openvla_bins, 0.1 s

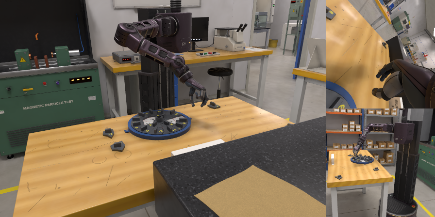R 154 -19 1081, -3 100 6, 99 4 -15, 25, tips 12 21 105, 20 58 106, 6 58 105, -8 34 55, -18 32 50. Base. Camera 497, -3 -93 -36

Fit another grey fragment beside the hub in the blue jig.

128 128 128 128 128 128 79 128 128 128 128 128 128 128 128 128 128 128 128 128 128 128 132 122 140
